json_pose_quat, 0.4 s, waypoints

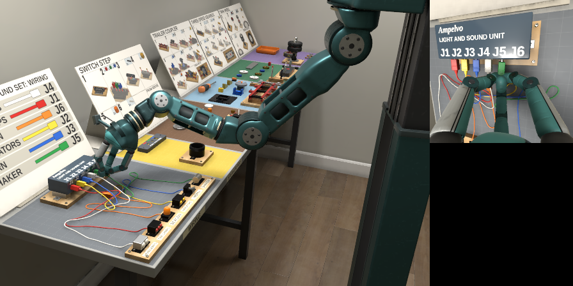R 685 118 47, 37 15 -92, -63 -69 -37, 2, tips 0 -11 153, 8 5 152, 7 -4 137. Base. Camera 261 1297 674, 10 -92 -39, -99 -13 6
{"arm": {"position": [0.685, 0.118, 0.047], "rotation": [0.144, -0.907, 0.368, -0.145], "gripper": 0.002, "thumb": [0.000, -0.011, 0.153], "index": [0.008, 0.005, 0.152], "middle": [0.007, -0.004, 0.137]}, "base": [0.000, 0.000, 0.000]}

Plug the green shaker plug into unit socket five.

{"arm": {"position": [0.698, 0.112, 0.051], "rotation": [0.145, -0.905, 0.369, -0.153], "thumb": [0.000, -0.008, 0.152], "index": [0.009, 0.006, 0.153]}}
